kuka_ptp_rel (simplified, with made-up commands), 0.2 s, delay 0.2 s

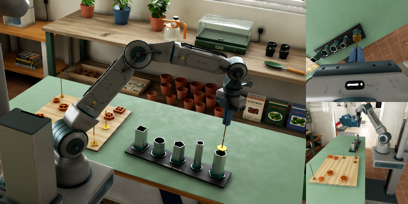R joints 31 40 -41 69 25 79 -43, 414 -480 273, -1 0 -100, -44 -90 0, 3. Torso joints 522. Base. Camera -868 -679 1047, 81 32 -49, 40 -91 6

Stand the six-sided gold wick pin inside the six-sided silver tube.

PTP_REL {A1 0.03, A2 0.04, A3 0.01, A4 -0.06, A5 0.01, A6 0.03, A7 0.00}
GRIP(0.0)
